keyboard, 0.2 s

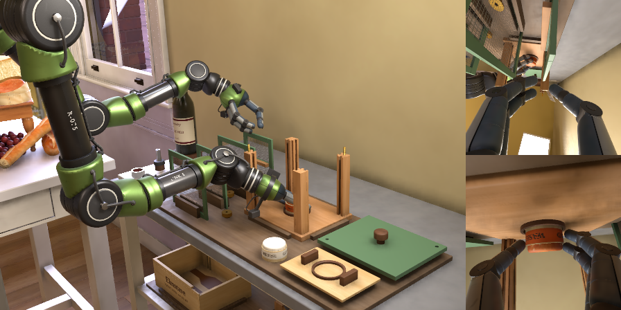R 128 631 1362, 64 59 49, -61 0 79, 60, tips 0 -37 146, 12 41 147, -12 38 147. L 35 488 1592, 49 59 -64, 79 0 61, 18, tips 0 18 146, 12 -17 147, -12 -17 147. Base. Camera 688, -2 34 94, 100 6 0

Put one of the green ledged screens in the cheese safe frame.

R> z8 thumb 0 -2 0 index 0 -2 0
